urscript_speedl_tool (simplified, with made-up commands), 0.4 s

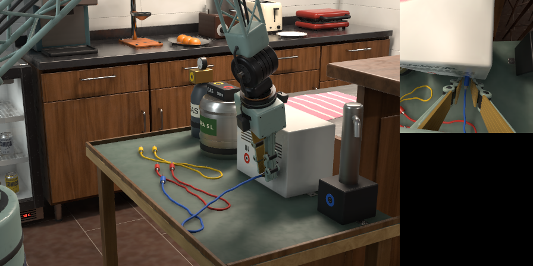R 177 576 1520, 15 92 37, 44 27 -85, 28. Camera 651, 0 30 95, 100 1 0

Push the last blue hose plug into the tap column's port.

speedl(in_tool([-0.083, -0.062, -0.091, 0.06, -0.02, -0.35]), a=5)
rq_move(214)
